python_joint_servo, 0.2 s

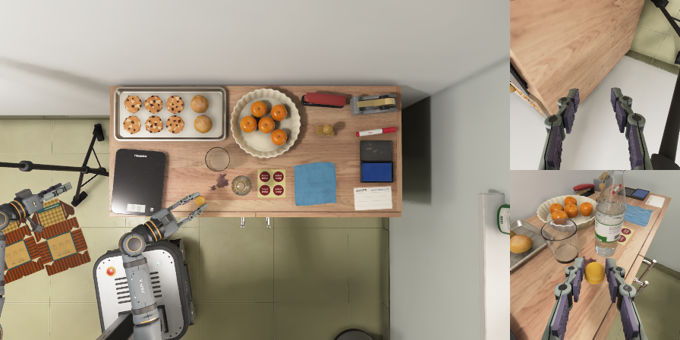R joints -16 9 105 -53 -70 -99, 422 -442 897, 36 -82 -45, -92 -40 0, 30. L joints 12 -7 65 34 -57 -12, 544 31 769, 34 -57 -75, 9 81 -58, 46. Torso joints 806. Camera 460 -630 2117, 3 0 -100, -16 -99 0
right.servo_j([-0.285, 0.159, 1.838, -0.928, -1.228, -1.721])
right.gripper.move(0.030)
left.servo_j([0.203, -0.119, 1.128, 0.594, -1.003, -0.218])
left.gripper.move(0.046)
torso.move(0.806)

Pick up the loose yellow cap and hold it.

right.servo_j([-0.286, 0.162, 1.845, -0.925, -1.232, -1.726])
right.gripper.move(0.022)
left.servo_j([0.200, -0.119, 1.137, 0.591, -1.009, -0.213])
torso.move(0.831)
